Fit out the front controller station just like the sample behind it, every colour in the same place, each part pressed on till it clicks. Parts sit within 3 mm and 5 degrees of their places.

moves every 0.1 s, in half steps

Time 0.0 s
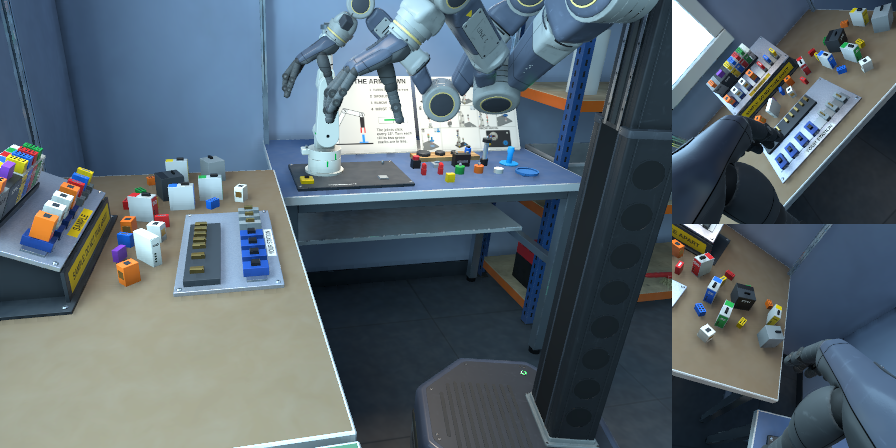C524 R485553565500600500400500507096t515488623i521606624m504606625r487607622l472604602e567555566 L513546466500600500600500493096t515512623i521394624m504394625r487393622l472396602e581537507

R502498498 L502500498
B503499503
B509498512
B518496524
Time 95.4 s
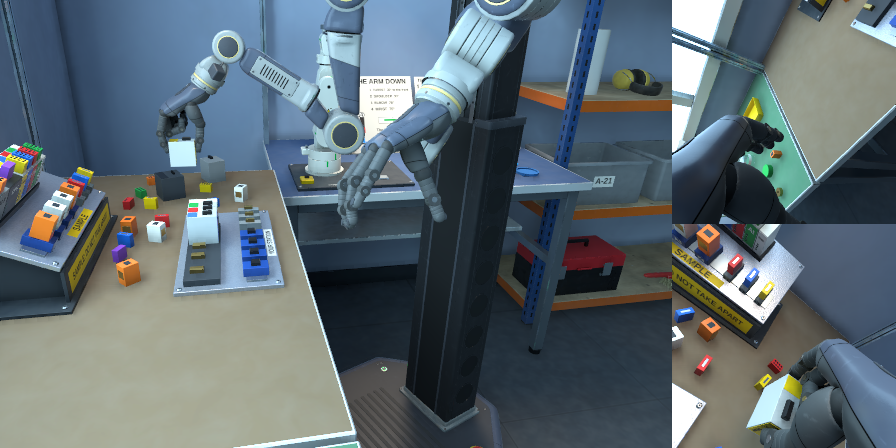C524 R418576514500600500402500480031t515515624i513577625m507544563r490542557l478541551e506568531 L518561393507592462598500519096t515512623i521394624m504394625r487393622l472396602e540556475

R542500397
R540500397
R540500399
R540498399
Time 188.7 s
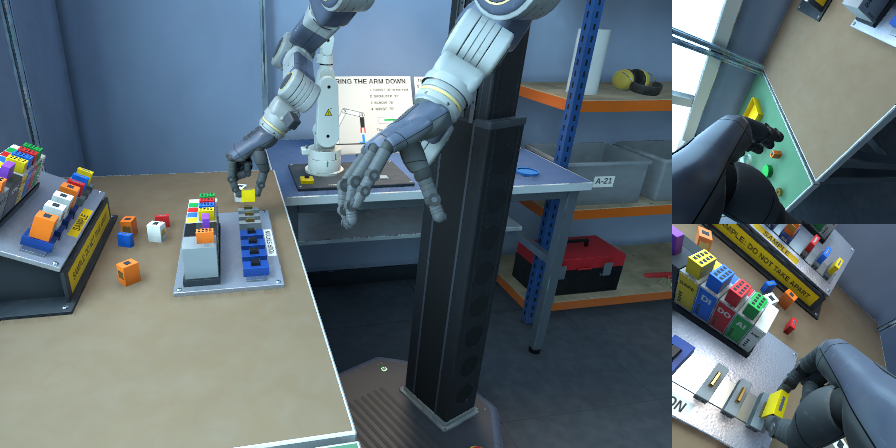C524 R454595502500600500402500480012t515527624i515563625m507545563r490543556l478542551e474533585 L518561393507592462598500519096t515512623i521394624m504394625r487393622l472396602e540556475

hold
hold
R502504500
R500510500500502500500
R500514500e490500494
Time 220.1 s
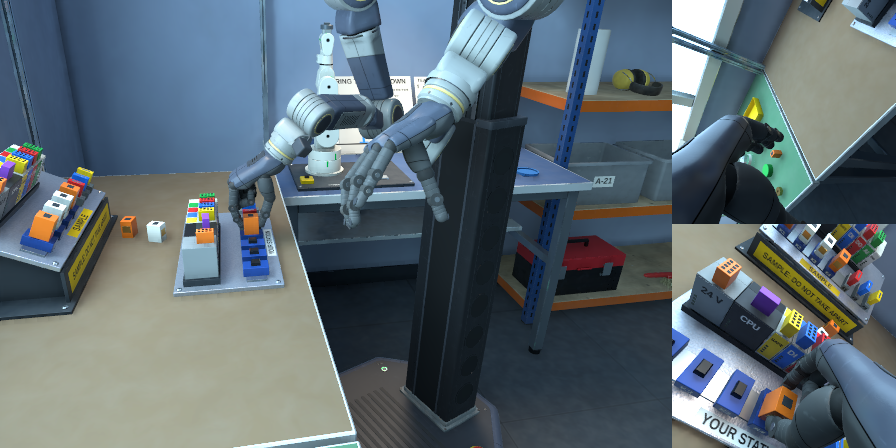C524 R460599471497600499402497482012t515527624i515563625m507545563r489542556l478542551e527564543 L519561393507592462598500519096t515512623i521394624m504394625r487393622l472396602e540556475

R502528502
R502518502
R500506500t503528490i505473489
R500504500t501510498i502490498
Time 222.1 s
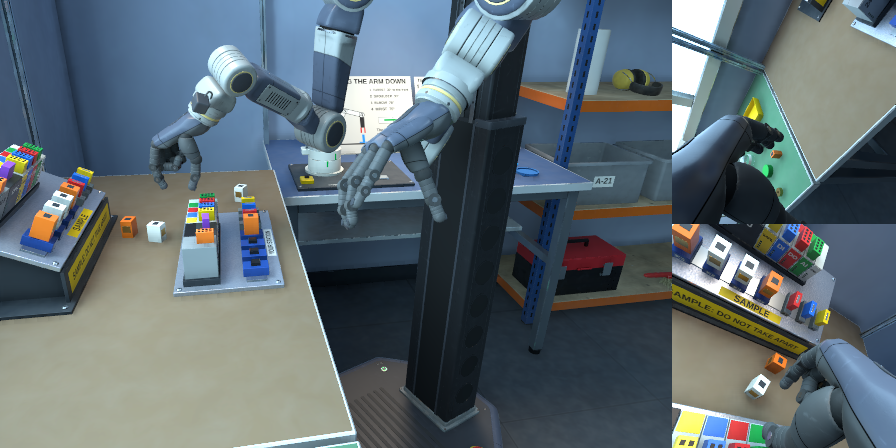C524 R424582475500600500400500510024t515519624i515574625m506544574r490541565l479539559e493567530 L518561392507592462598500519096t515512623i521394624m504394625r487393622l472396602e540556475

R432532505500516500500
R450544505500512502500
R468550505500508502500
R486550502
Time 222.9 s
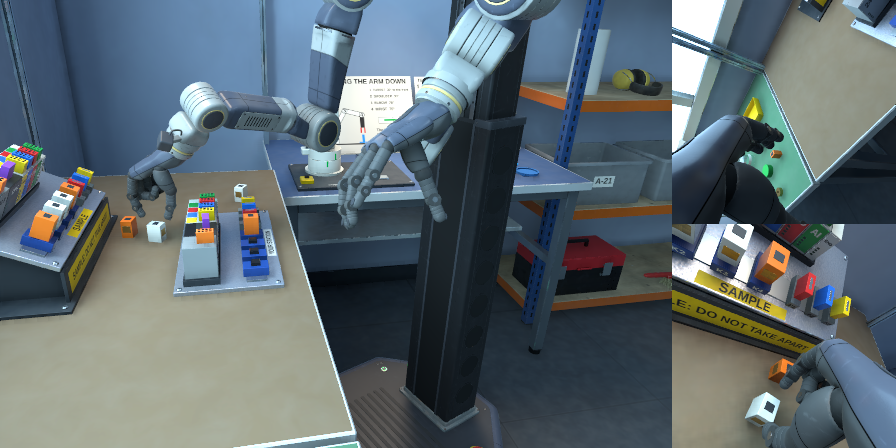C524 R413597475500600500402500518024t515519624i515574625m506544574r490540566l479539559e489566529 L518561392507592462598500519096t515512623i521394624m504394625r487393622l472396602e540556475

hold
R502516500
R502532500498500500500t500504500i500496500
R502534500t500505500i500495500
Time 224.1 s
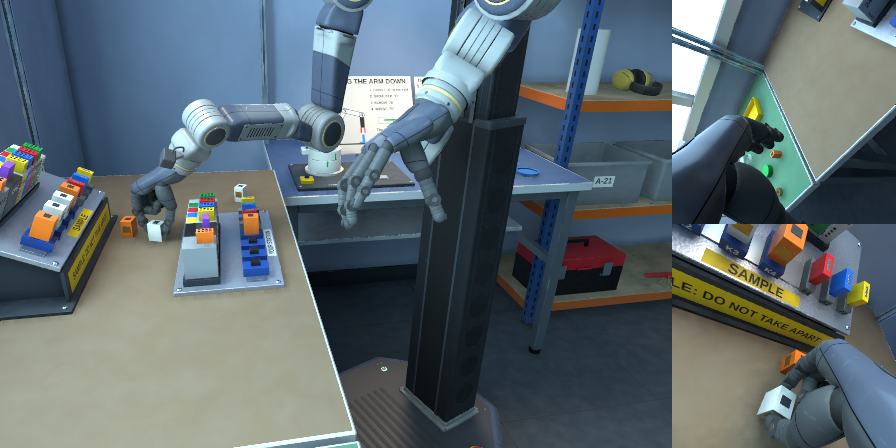C524 R413604475500600500402500518011t515528624i516565625m506544572r490540564l478539557e492567529 L518561392507592462598500519096t515512623i521394624m504394625r487393622l472396602e540556475

R506436500500498500500m500500497r500500497
R518414496500496500500i506465484m500500497r500500497l501501498
R534406491500494500500m500500497l501501498e478496496
R556412483500488500500i506465483m500500497r500500497l501501498
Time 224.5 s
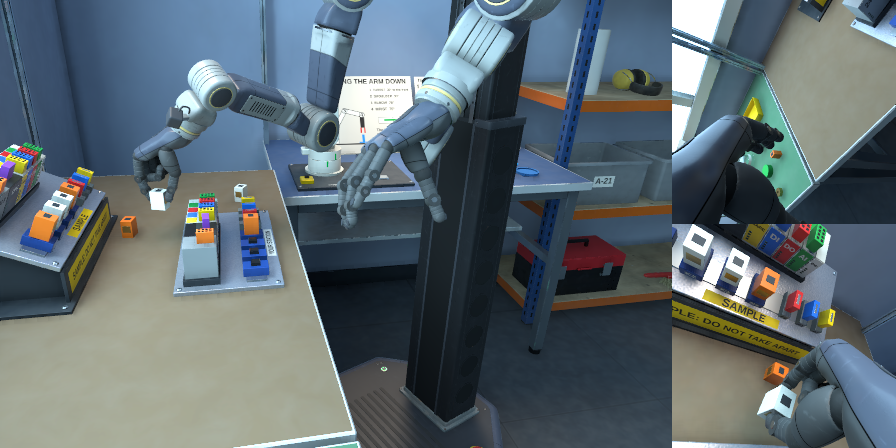C524 R418585474499600499401499514010t515529624i515565625m506544569r490540561l479540555e489566529 L518561392507592462598500519096t515512623i521394624m504394625r487393622l472396602e540557475

R578430478502484500500
R595456474502480498500m500500497r500501497l500500498
R601478472500478498500
R605494468500476500500m500500497r500501498l500500498
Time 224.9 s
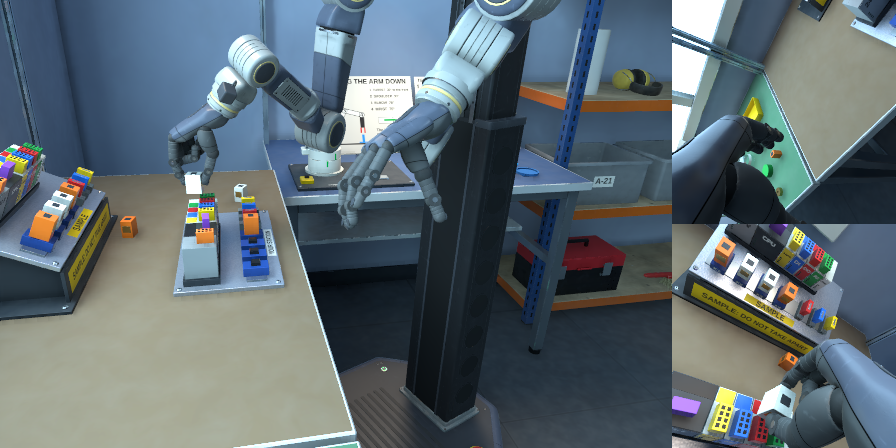C524 R439577468499600499400499498010t515529624i516565625m506544565r490541558l478541553e493567529 L518561392507592462598500519096t515512623i521394624m504394625r487393622l472396602e540557475

R605506470500478500500
R595520472500480498500m500501498r500501498l500501499
R584532476500482498500
R564546483500486500500
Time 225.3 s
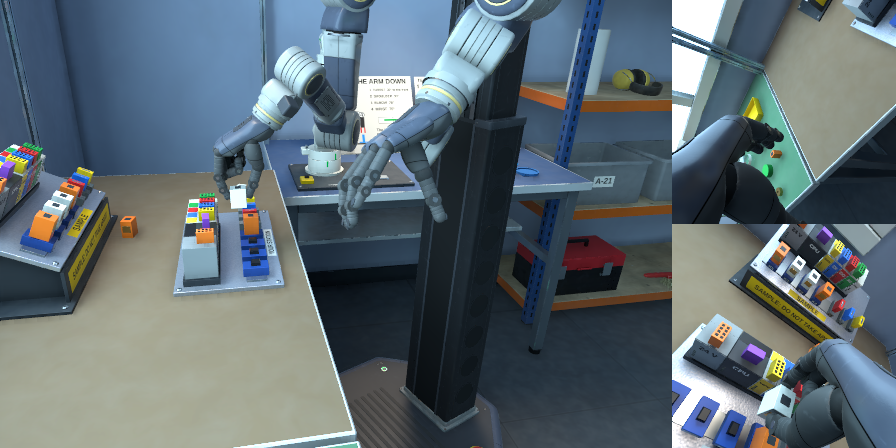C524 R457581463500600500401500485011t515529624i516565625m506545563r490542556l478541551e502568533 L518561392507592462598500519096t515512623i521394624m504394625r487393622l472396602e540557475

R542554489500490500500r500502499
R524556493
R510550498
R502530502
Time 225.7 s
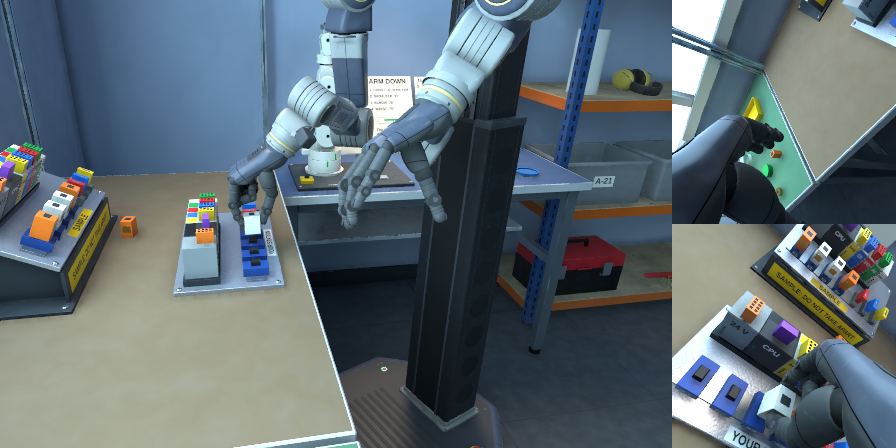C524 R463593461500600500402500481011t515529624i516565625m506545563r490543556l478541551e511567538 L518561392507592462598500519096t515512623i521394624m504394625r487393622l472396602e540557475

hold
R502500502
R502498500
hold
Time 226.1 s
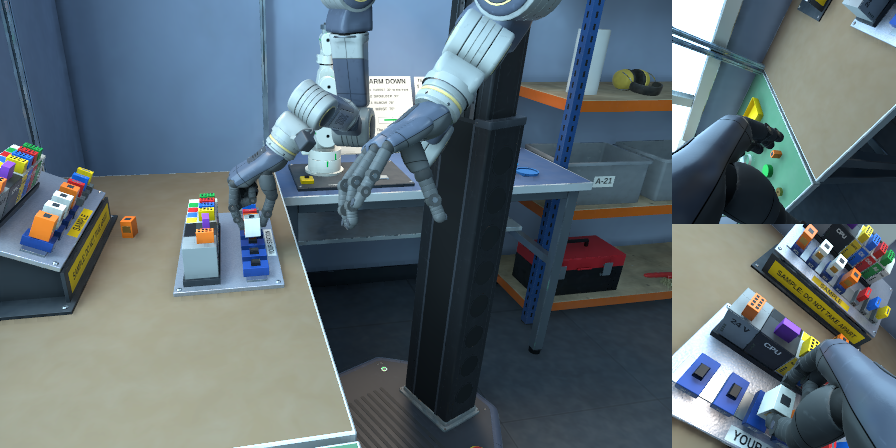C524 R463594461500600500402500481011t515529624i516565625m506545563r490543556l478541551e512567538 L518561392507592462598500519096t515512623i521394624m504394625r487393622l472396602e540557475

R502504502500502502500
R502510502502502504500
R502514500502502504500
R502516500
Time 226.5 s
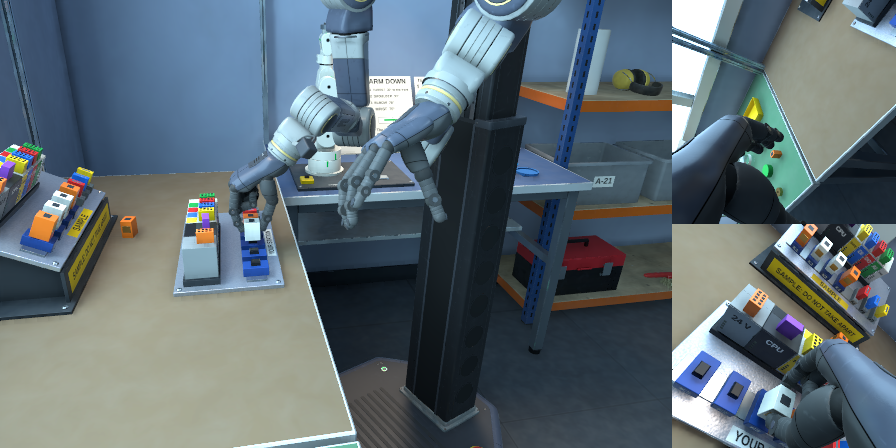C524 R463597461498600501402498482011t515529624i516565625m506545563r490543556l478541551e512567538 L518561392507592462598500519096t515512623i521394624m504394625r487393622l472396602e540557475

R502520502
R502526502
R502532502
R502536502
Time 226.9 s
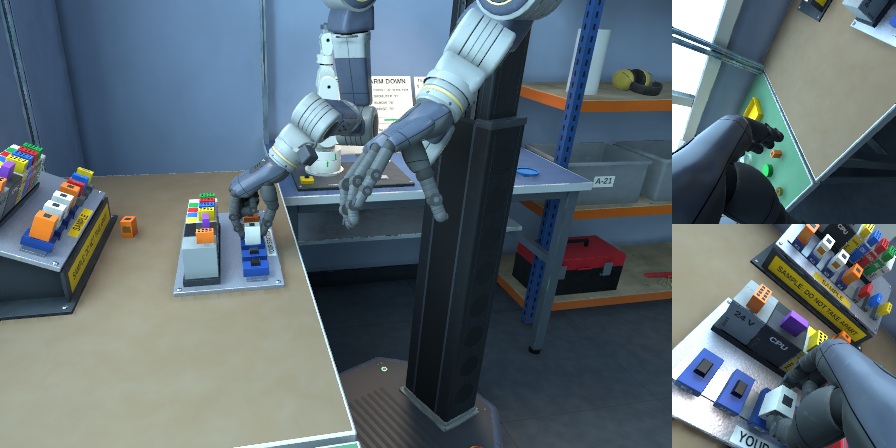C524 R463599461496600500402496482011t514528623i516564625m506545563r490543556l478541551e513567539 L519561393507592462598500519096t515512623i521394624m504394625r487393622l472396602e540557475

R502530502
hold
hold
R502516502
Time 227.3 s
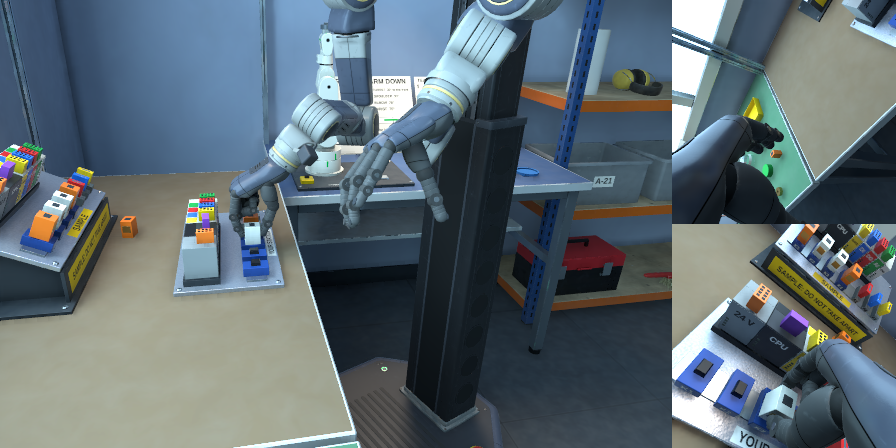C524 R463599461496600499402496482011t514528623i516564625m506545563r490543556l478541551e513567539 L519561393507592462598500519096t515512623i521394624m504394625r487393622l472396602e540557475

R502506500t504526491i504474490
R502502500t501509498i501490498
R502502500t500499500i499501500
R502502498t499498500i497502500
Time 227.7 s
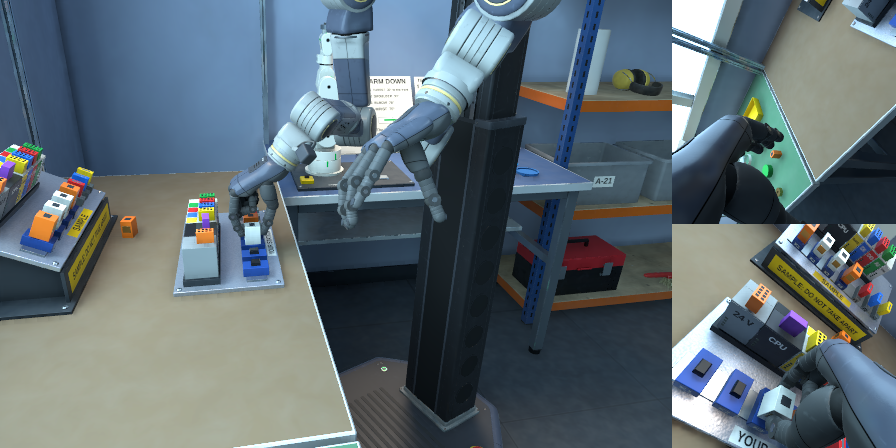C524 R462599461497600500402498482014t514526624i516566625m506545563r490543556l478541551e513567539 L518561393507592462598500519096t515512623i521394624m504394625r487393622l472396602e540557475

Rt499497500i499503500
Rt500497500i500504500
R502494502t501494500i500507500m500499505r500498504l500499501
R502468502i499505500m500498507l501498505
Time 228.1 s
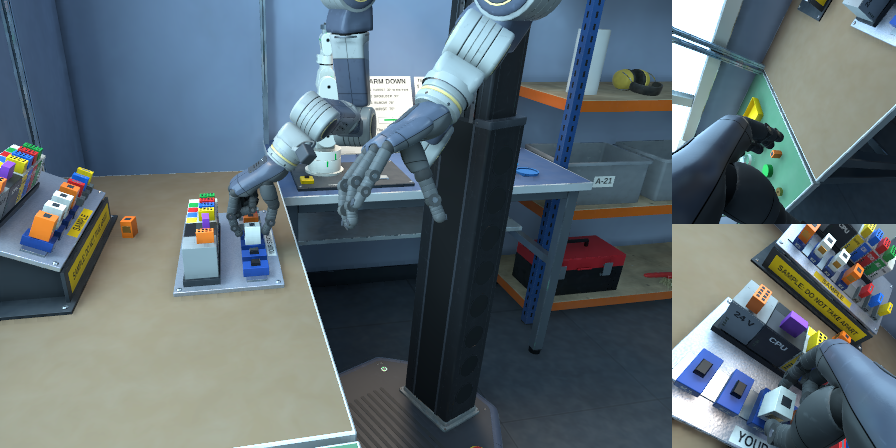C524 R463598461498600501402498482021t514521624i516572626m506544566r490542558l478541552e512567539 L518561392507592462598500519096t515512623i521394624m504394625r487393622l472396602e540557475

R502446506500498500500t501497501m500498507r500498507l500499504
R495458532500484498500m500500506r500500504l500499503
R487480564500470498500i500501500m500501504r500500502l500500502
R484494580498466500500m500500502r500500502
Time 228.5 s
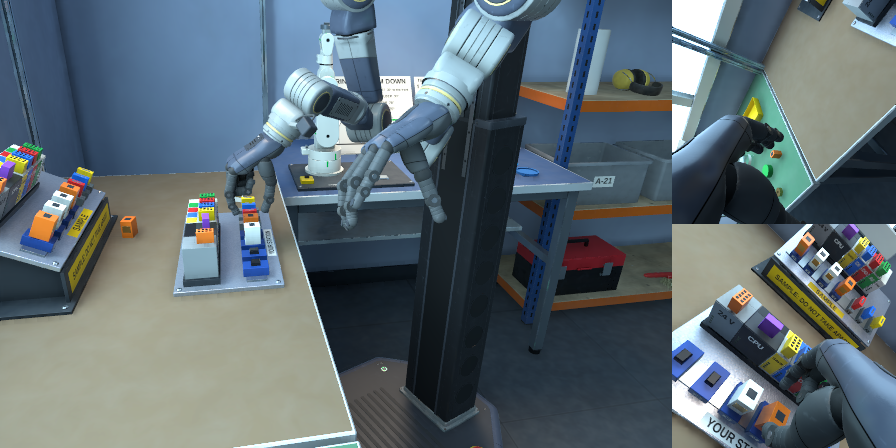C524 R461590470499600500405499467024t515520625i515574626m506543573r490541562l478540556e521566542 L518562392507592462598500519096t515512623i521394624m504394625r487393622l472396602e540557475

R482498582498464500500m500500502l500500502
R482500580500464500500r500500502
R480500580502464502500r500500502l500500502
R482500580502464502500
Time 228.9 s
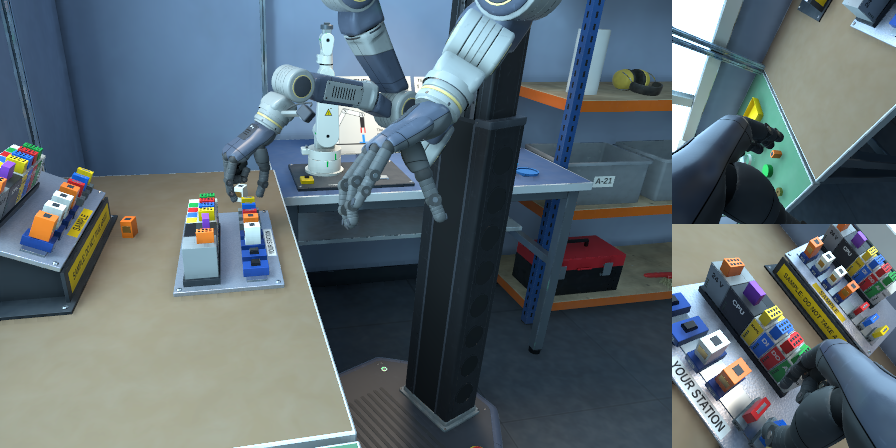C524 R456590488499600500418499443024t515520625i515574626m506543574r490541565l478540558e538559547 L518561392507592462598500519096t515512623i521394624m504394625r487393622l472396602e540557475

R484500580500464500500r500499501l501500501
R482500578500464500500
R482500578500464500500
R484500578500464500500e475518471
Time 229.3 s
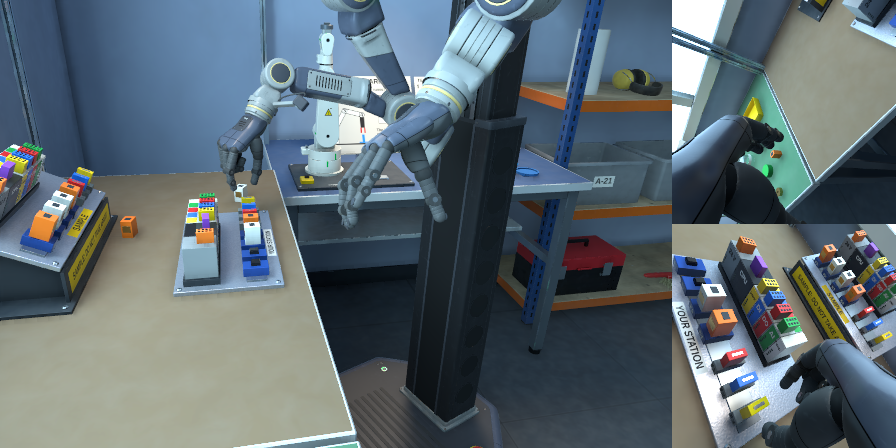C524 R452590506499600499436499423024t515520625i515574626m506543574r490540566l479540559e539558546 L518561393507592462598500519096t515512623i521394624m504394625r487393622l472396602e540557475

R482500578502464500500e459526461
R482500578502464500500
R482502578502464498500
R484510576502464498500
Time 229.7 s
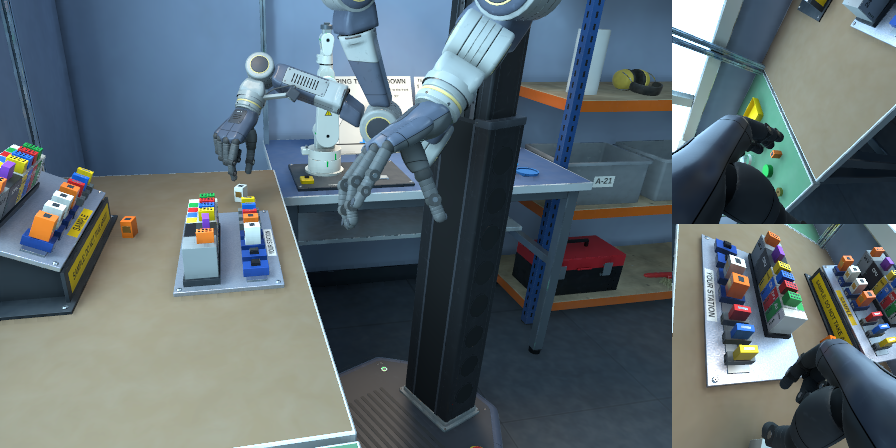C524 R447591523499600500459500409024t515520625i515574626m506543574r490540566l479540559e527564537 L518561392507592462598500519096t515512623i521394624m504394625r487393622l472396602e540557475

R485516568500466498500
R491528548500476498500
R495536528502486500500
R500524514
